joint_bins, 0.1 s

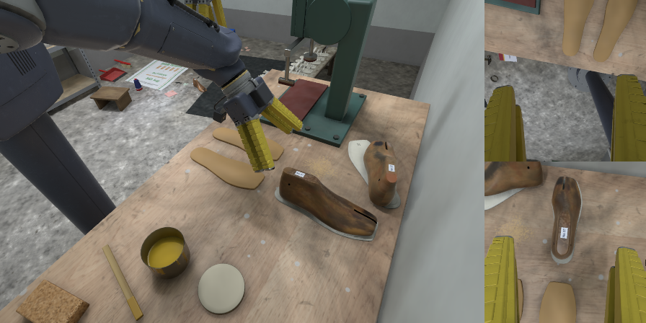R joints 108 7 -126 93 -135 82 -86, 713 -49 150, 57 -25 -78, -41 -91 -1, 110. L joints 109 41 -96 113 -110 110 -151, 516 188 282, 0 0 -100, -12 -99 0, 110. Camera 711 -459 532, -15 69 -71, 99 14 -6

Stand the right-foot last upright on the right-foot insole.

130 128 128 131 128 130 130 254 128 128 128 128 128 128 128 255
